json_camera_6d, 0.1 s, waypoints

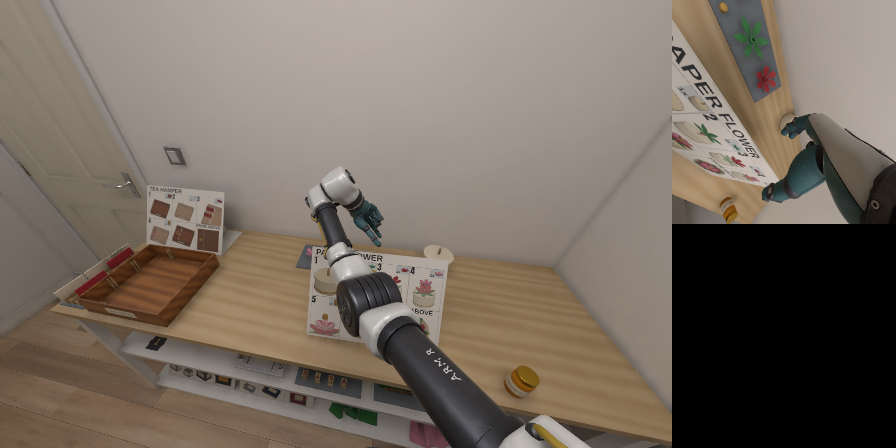R 126 47 694, 59 81 4, 14 -14 98, 85, tips 15 -4 124, 23 94 126, 6 98 125, -10 40 66, -21 39 60. Base. Camera 742, 0 -82 -57
{"arm": {"position": [0.126, 0.047, 0.694], "rotation": [-0.796, 0.573, 0.197, 0.138, -0.145, 0.980], "gripper": 0.085, "thumb": [0.015, -0.004, 0.124], "index": [0.023, 0.094, 0.126], "middle": [0.006, 0.098, 0.125], "ring": [-0.010, 0.040, 0.066], "little": [-0.021, 0.039, 0.060]}, "base": [0.000, 0.000, 0.000]}

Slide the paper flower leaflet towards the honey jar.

{"arm": {"position": [0.124, 0.082, 0.698], "rotation": [-0.794, 0.575, 0.198, 0.137, -0.149, 0.979], "gripper": 0.065, "thumb": [0.015, 0.008, 0.124], "index": [0.024, 0.084, 0.126], "middle": [0.006, 0.086, 0.125], "ring": [-0.010, 0.040, 0.066], "little": [-0.021, 0.039, 0.060]}, "base": [0.000, 0.000, 0.000]}
